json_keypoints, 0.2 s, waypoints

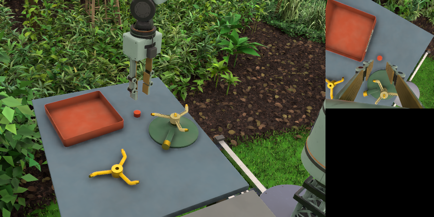R 633 579 129, 1 1 -100, 6 -100 -1, 52. Base. Camera -197 1253 833, 58 -56 -59, -66 -75 7
{"arm": {"points": [632.1, 577.9, 249.1, 630.9, 614.7, 129.3, 635.3, 543.0, 128.8]}, "base": [0.0, 0.0, 0.000]}

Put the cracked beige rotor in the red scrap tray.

{"arm": {"points": [592.1, 565.0, 273.2, 587.0, 600.7, 153.3, 597.5, 529.7, 153.2]}, "base": [-0.1, 0.1, 0.000]}
